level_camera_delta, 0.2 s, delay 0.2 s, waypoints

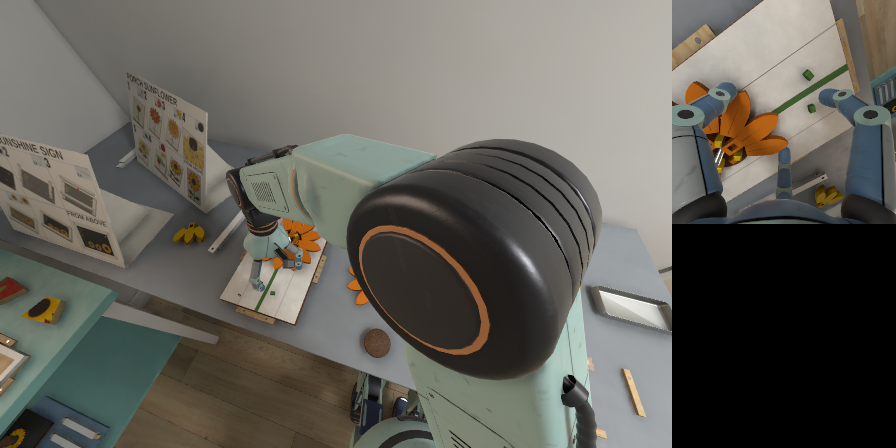R -161 533 224, -8 97 -21, -97 -12 -19, 104, tips 0 -66 147, 45 26 147, -54 32 146. Base. Camera 574, 0 83 56, 100 0 0

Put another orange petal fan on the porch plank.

R500502500499500501503t500498500i502501500m498501500
